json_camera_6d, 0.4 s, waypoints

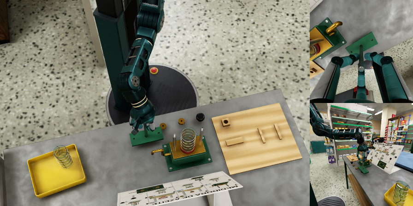R -38 84 1704, 4 48 88, -66 -65 38, 16, tips 0 -14 153, 15 9 153, -15 9 153. Base. Camera 1668, -4 -48 -88
{"arm": {"position": [-0.038, 0.084, 1.704], "rotation": [-0.749, 0.593, -0.295, -0.662, -0.646, 0.381], "gripper": 0.016, "thumb": [0.000, -0.014, 0.153], "index": [0.015, 0.009, 0.153], "middle": [-0.015, 0.009, 0.153]}, "base": [0.000, 0.000, 0.000]}

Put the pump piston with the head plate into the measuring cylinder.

{"arm": {"position": [-0.038, 0.084, 1.704], "rotation": [-0.749, 0.593, -0.295, -0.662, -0.646, 0.380], "gripper": 0.000, "thumb": [0.000, -0.013, 0.153], "index": [0.008, 0.005, 0.153], "middle": [-0.008, 0.004, 0.153]}, "base": [0.000, 0.000, 0.000]}
